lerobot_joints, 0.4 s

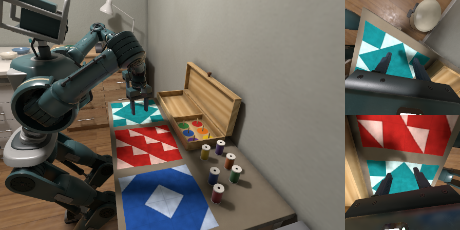R joints 127 9 -121 107 -57 61 -30, 371 -4 870, 0 0 -100, -95 -32 1, 58. L joints 129 52 -126 123 108 -75 -11, 374 216 880, 0 0 -100, 95 31 0, 58. Torso joints 264. Base. Camera 249 -860 1354, 28 82 -51, 95 -29 5
{"right_j1.pos": 127.2, "right_j2.pos": 9.1, "right_j3.pos": -121.4, "right_j4.pos": 107.0, "right_j5.pos": -56.9, "right_j6.pos": 60.7, "right_j7.pos": -30.0, "right_grip.pos": 53, "left_j1.pos": 128.9, "left_j2.pos": 51.6, "left_j3.pos": -125.7, "left_j4.pos": 122.7, "left_j5.pos": 107.8, "left_j6.pos": -75.2, "left_j7.pos": -10.8, "left_grip.pos": 53, "t1.pos": 263.7, "forward.pos": 0.0, "left.pos": 0.0, "turn_left.pos": 0.0}

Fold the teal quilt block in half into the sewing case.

{"right_j1.pos": 125.8, "right_j2.pos": 4.5, "right_j3.pos": -124.1, "right_j4.pos": 106.3, "right_j5.pos": -57.3, "right_j6.pos": 55.7, "right_j7.pos": -17.4, "right_grip.pos": 45, "left_j1.pos": 123.5, "left_j2.pos": 52.0, "left_j3.pos": -125.1, "left_j4.pos": 125.5, "left_j5.pos": 102.2, "left_j6.pos": -72.7, "left_j7.pos": -18.0, "left_grip.pos": 45, "t1.pos": 262.5, "forward.pos": -0.2, "left.pos": 0.1, "turn_left.pos": 0.0}
